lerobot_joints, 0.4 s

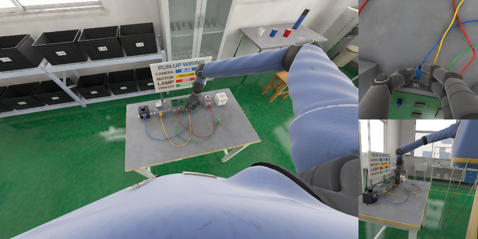R joints 83 35 -112 96 -61 -7 40, 737 -177 62, 0 7 -100, -33 94 7, 11, tips 0 -18 176, 15 16 178, -15 15 178. Torso joints 879. Camera 125 -13 880, 53 -4 -85, -9 -100 0
{"j1.pos": 82.6, "j2.pos": 35.5, "j3.pos": -112.1, "j4.pos": 96.2, "j5.pos": -60.6, "j6.pos": -7.1, "j7.pos": 40.4, "grip.pos": 7, "thumb_x.pos": 0.0, "thumb_y.pos": -17.9, "thumb_z.pos": 176.2, "index_x.pos": 15.2, "index_y.pos": 16.0, "index_z.pos": 178.1, "middle_x.pos": -15.2, "middle_y.pos": 15.0, "middle_z.pos": 177.7, "t1.pos": 878.9}

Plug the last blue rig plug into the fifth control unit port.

{"j1.pos": 82.4, "j2.pos": 35.2, "j3.pos": -111.8, "j4.pos": 95.4, "j5.pos": -60.8, "j6.pos": -6.6, "j7.pos": 40.0, "grip.pos": 0, "thumb_x.pos": 0.0, "thumb_y.pos": -7.3, "thumb_z.pos": 172.4, "index_x.pos": 15.2, "index_y.pos": 6.7, "index_z.pos": 175.0, "middle_x.pos": -15.2, "middle_y.pos": 6.8, "middle_z.pos": 174.5, "t1.pos": 878.7}
